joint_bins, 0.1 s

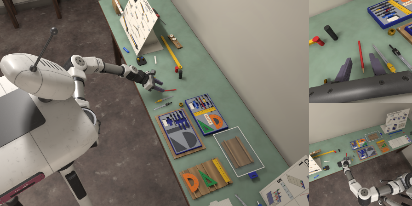R joints -70 102 130 88 -4 17 91, 824 235 822, 66 -38 -64, -49 -87 1, 46. Torso joints 650. Base. Camera 69 -724 2186, 37 51 -78, 80 -60 -1

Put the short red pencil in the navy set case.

132 126 128 124 128 128 127 58 128 128 128 128
